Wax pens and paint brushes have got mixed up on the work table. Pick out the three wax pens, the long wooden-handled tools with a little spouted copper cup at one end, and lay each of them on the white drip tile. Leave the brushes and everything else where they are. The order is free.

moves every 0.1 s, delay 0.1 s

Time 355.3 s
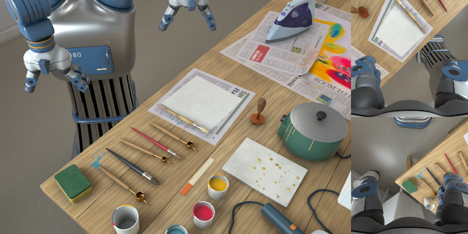C546 R418631406500600500599500512114t500428616i515570617m485570617e375539459 L505613454500600500401500488115t500572616i515429617m485429617e487518518

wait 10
R500499500
Re499502501 L500503500e500503500
Re499504502 L500506501e500507500
Re498506503 L500509501e500510501
Re498507504 L500511500e500512500
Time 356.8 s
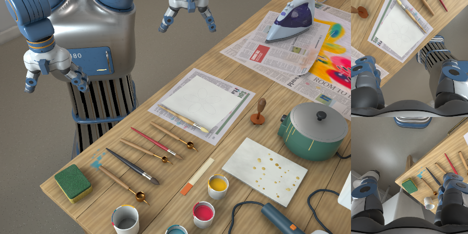C546 R418631406500600500599500512114t500428616i515570617m485570617e375540460 L505615454500600500401500488115t500572616i515429617m485429617e487521518

Re498509505 L500514500e500515500
R500499501e497511506 L500516500e500517501
Re497513506 L500518501e500519501
Re497514506 L499519501e499520500
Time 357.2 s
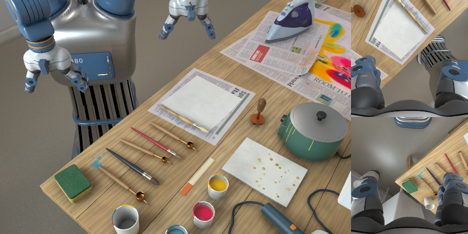C546 R418630406500600500599500512114t500428616i515570617m485570617e374545462 L505622454500600500401500488115t500572616i515429617m485429617e487528518

Re498515506 L499520500e499520500
Re498515506 L500520500e500521500
R500499500e498515505 L501520501e501521500
Re499515505 L500519501e500520500
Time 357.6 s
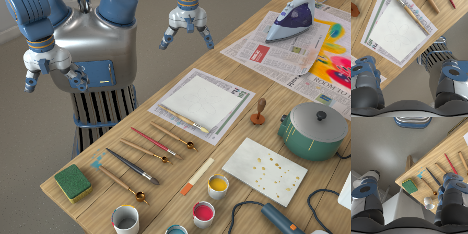C546 R418630406500600500599500512114t500428616i515570617m485570617e373550464 L505630454500600500401500488115t500572616i515429617m485429617e487535518

Re499515504 L500518500e500519500
Re499514504 L500517500e500518500
Re499512503 L500515500e500515500
R500500500e499510502 L499512500e500512500
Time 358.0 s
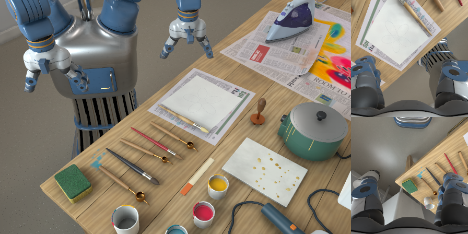C546 R418630406500600500599500512114t500428616i515570617m485570617e373556466 L505638454500600500401500488115t500572616i515429617m485429617e487544518

Re500508502 L500509500e500510500
R500501500 L500507501e500507500
L500504501e500504500
L500501500
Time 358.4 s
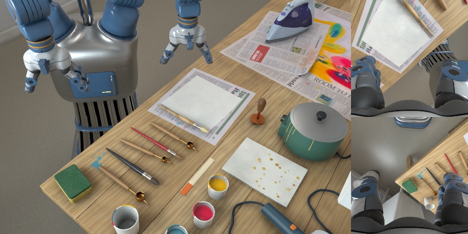C546 R418630406500600500599500512114t500428616i515570617m485570617e372560467 L505643454500600500401500488115t500572616i515429617m485429617e487548518

hold
hold
hold
R495500501 L499501498500502500500t500495500i500506500m500506500
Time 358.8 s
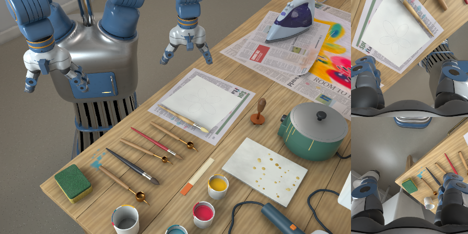C546 R418630406500600500599500512114t500428616i515570617m485570617e372560467 L505643454500600500401500488115t500572616i515429617m485429617e487548518

R490500502 L497501496500505500500t500489500i500511500m500511500
R484500502 L495502493500508500500t500488500i500512500m500512500
R479500503 L494502491500511499500t500489499i500510499m500510499
R474500503 L492503488500514499500t500490499i500510499m500510499
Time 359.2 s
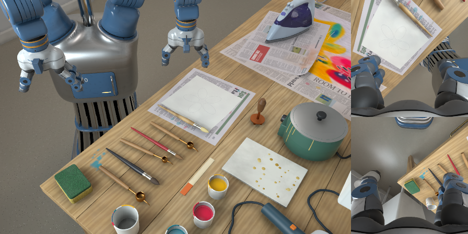C546 R413631407500600500599500512114t500428616i515570617m485570617e370559468 L504644452500600500400500497099t500562616i515440618m485440618e487549516

R472500504 L491504486500516499500t500489500i500511500m500511500
R474500504 L491504485500517500500t500488498i500512498m500512498
R479499503 L490504484499517500500t500488496i500512496m500512496
R486499502 L490504484499517499500t500488494i500512494m500512494
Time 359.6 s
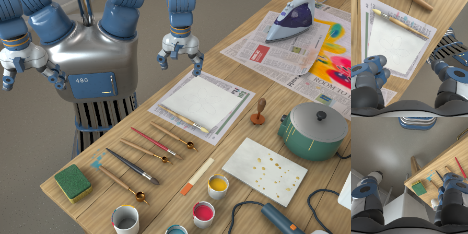C546 R402631408500600500599500512114t500428616i515570617m485570617e363556471 L500645445501600500402501521075t500550615i515452617m485452617e487550511

R491500501 L490504485500517499500t500487493i500513493m500513493
L491504485500517500500t500487495i500513495m500513495
L491504484499517500500t500488497i500512497m500512497
R500499501 L490504485499517499500t500489499i500511499m500511499
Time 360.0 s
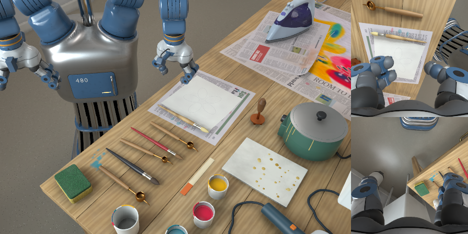C546 R398631409500600500599500512114t500428616i515570617m485570617e360555473 L495647438502600499411502546047t500535609i515466610m485466610e487552505

L490504485500517499500t500489499i500512499m500512499
L491504485500517500500t500488500i500512500m500512500
L491504484499517500500t500497499i500502499m500502499
L491504485499517499500t500493496i500505497m500505497
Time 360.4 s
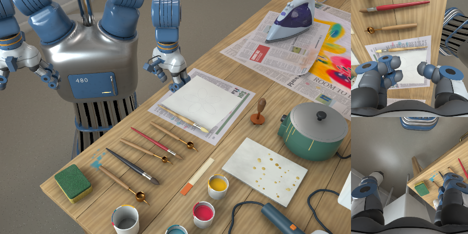C546 R398630409500600500599500512114t500428616i515570617m485570617e360555473 L491649431502600498426503568023t500523608i515478610m485478610e487555499

L490503485499517499500t500496500i500504500m500504500
L490503484499517500500t500495498i500504499m500504499
L490504484499517500500t500493496i500507497m500507497
L490504485500517500500t500499501i500502501m500502501
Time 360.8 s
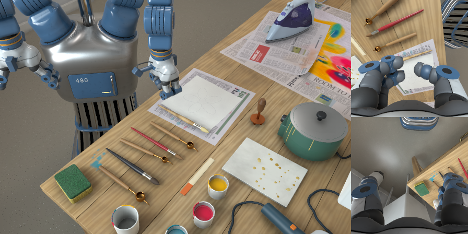C546 R398630409500600500599500512114t500428616i515570617m485570617e360555473 L487651424502600496446504584015t500519607i515481609m485481609e487557494

L491504485499517499500t500498499i500502499m500502499
L491504485499517500500t500502503i500499502m500499502
L490504485499517500500t500499500i500501500m500501500
L490505484499517500500t500502502i500499501m500499501
